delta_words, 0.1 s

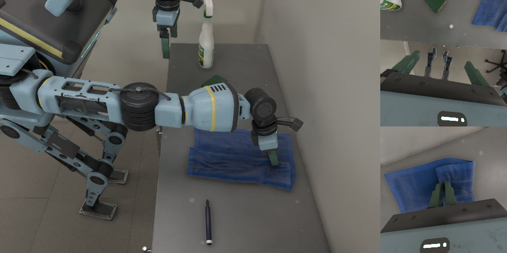R 259 723 513, 35 91 -20, -15 -16 -98, 9. L -59 515 807, 0 100 0, -15 0 -99, 110. Camera 753, 0 75 66, 100 -1 0

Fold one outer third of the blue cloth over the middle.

R right 0 open 11 L right 0
